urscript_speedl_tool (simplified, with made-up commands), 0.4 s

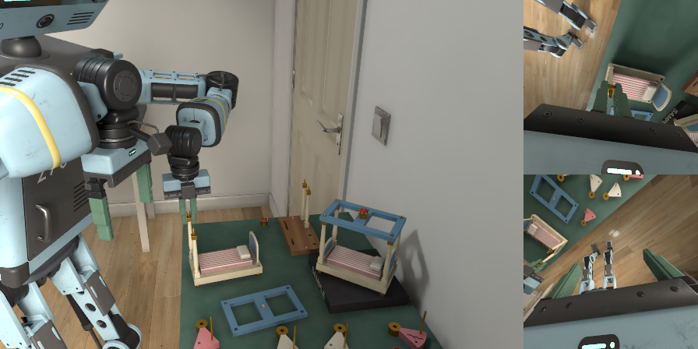R -215 337 569, 0 100 -1, -24 -1 -97, 110. L -180 541 889, 0 100 0, 96 0 29, 12. Base. Camera 1496, 0 43 90, 100 -1 0

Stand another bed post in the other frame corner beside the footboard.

right: speedl(in_tool([0.000, 0.000, 0.000, 0.00, 0.00, 0.00]), a=5)
right: rq_move(0)
left: speedl(in_tool([0.000, -0.003, -0.028, 0.00, 0.01, 0.00]), a=5)
left: rq_move(198)
set_base([0.000, 0.000, 0.000])
